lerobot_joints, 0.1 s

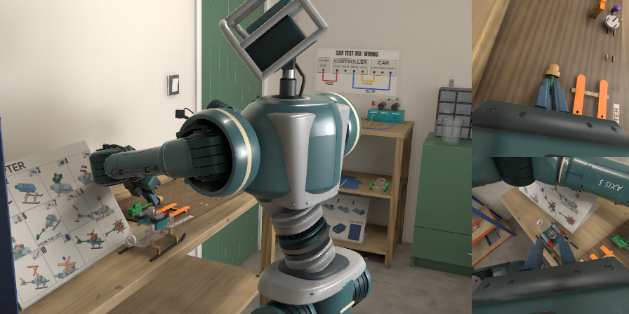R joints 76 26 -72 129 -112 67 26, 339 78 1059, 19 68 -71, 97 -25 2, 29. L joints 76 10 -90 56 -78 51 -40, 588 -62 887, 11 -57 -81, -98 -21 1, 6. Torso joints 407. Base. Camera -645 951 1423, 64 -73 -24, -75 -66 2
{"right_j1.pos": 76.1, "right_j2.pos": 26.2, "right_j3.pos": -71.8, "right_j4.pos": 128.8, "right_j5.pos": -112.3, "right_j6.pos": 66.6, "right_j7.pos": 25.6, "right_grip.pos": 27, "left_j1.pos": 76.0, "left_j2.pos": 9.6, "left_j3.pos": -89.6, "left_j4.pos": 56.3, "left_j5.pos": -77.7, "left_j6.pos": 51.5, "left_j7.pos": -40.2, "left_grip.pos": 6, "t1.pos": 407.5, "forward.pos": 0.0, "left.pos": 0.0, "turn_left.pos": 0.0}

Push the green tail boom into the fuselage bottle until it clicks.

{"right_j1.pos": 76.0, "right_j2.pos": 26.2, "right_j3.pos": -71.8, "right_j4.pos": 128.8, "right_j5.pos": -112.4, "right_j6.pos": 66.6, "right_j7.pos": 25.6, "right_grip.pos": 27, "left_j1.pos": 76.4, "left_j2.pos": 9.8, "left_j3.pos": -89.6, "left_j4.pos": 56.7, "left_j5.pos": -77.7, "left_j6.pos": 51.7, "left_j7.pos": -39.8, "left_grip.pos": 0, "t1.pos": 407.6, "forward.pos": 0.0, "left.pos": 0.0, "turn_left.pos": 0.0}
